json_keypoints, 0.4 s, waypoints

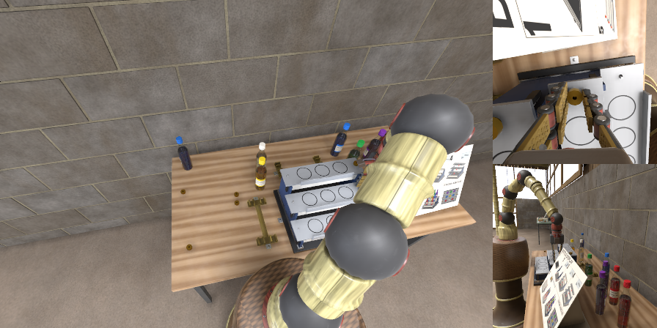R 254 -560 911, 0 0 -100, -91 41 0, 22. Base. Camera 41 148 1720, 55 -31 -77, -50 -87 0
{"arm": {"points": [253.8, -559.9, 1031.2, 272.9, -568.2, 911.2, 234.7, -551.1, 911.3]}, "base": [0.0, 0.0, 0.000]}

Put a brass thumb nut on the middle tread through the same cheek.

{"arm": {"points": [253.5, -559.2, 1029.3, 256.1, -574.6, 909.3, 251.0, -543.1, 909.4]}, "base": [0.0, 0.1, 0.000]}
